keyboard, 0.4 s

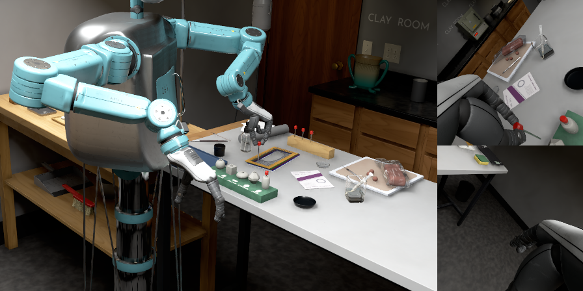R -18 607 1218, 0 100 1, 81 0 -58, 96, tips 15 -12 123, 21 106 124, 4 106 125. L 159 659 1807, 0 100 0, -91 0 -41, 2, tips 15 -34 124, 16 -58 126, 7 -44 72. Base. Camera 829, 1 35 94, 100 -4 0

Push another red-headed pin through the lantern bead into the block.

L> a19 f13 s21 x2
